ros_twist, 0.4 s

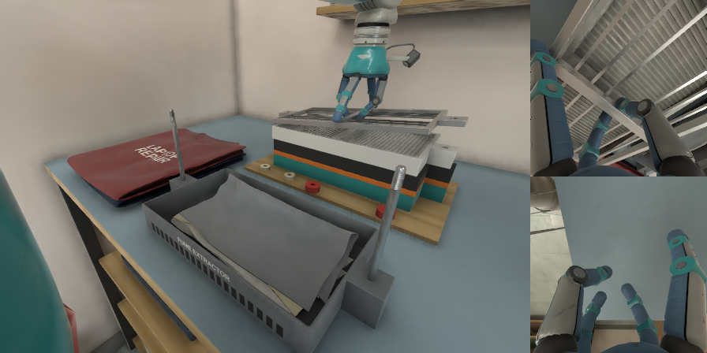R 398 -115 229, 0 0 -100, 80 -61 0, 20, tips 0 -20 123, 75 0 122, 0 14 124, -32 0 123. L 625 308 135, 0 0 -100, 10 -99 0, 9, tips 0 4 123, 93 0 112, 0 -18 125, -96 0 108. Base. Head 47 27. Camera 140 67 252, 61 65 -45, 73 -68 0

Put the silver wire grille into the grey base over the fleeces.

right_twist: {linear: {x: 0.000, y: 0.000, z: 0.000}, angular: {x: 0.00, y: 0.00, z: 0.00}}
right_gripper: {position: 0.021}
right_thumb: {thumb_x: 0.000, thumb_y: 0.000, thumb_z: 0.000}
right_index: {index_x: 0.000, index_y: 0.000, index_z: 0.000}
right_middle: {middle_x: 0.000, middle_y: 0.000, middle_z: 0.000}
right_ring: {ring_x: 0.000, ring_y: 0.000, ring_z: 0.000}
left_twist: {linear: {x: 0.001, y: 0.000, z: 0.033}, angular: {x: 0.00, y: 0.00, z: 0.00}}
left_gripper: {position: 0.000}
left_thumb: {thumb_x: 0.000, thumb_y: 0.000, thumb_z: 0.000}
left_index: {index_x: 0.000, index_y: 0.000, index_z: 0.000}
left_middle: {middle_x: 0.000, middle_y: 0.000, middle_z: 0.000}
left_ring: {ring_x: 0.000, ring_y: 0.000, ring_z: 0.000}
cmd_vel: {linear: {x: 0.000, y: 0.000}, angular: {z: 0.000}}
head: {pan: 0.00, tilt: 0.00}
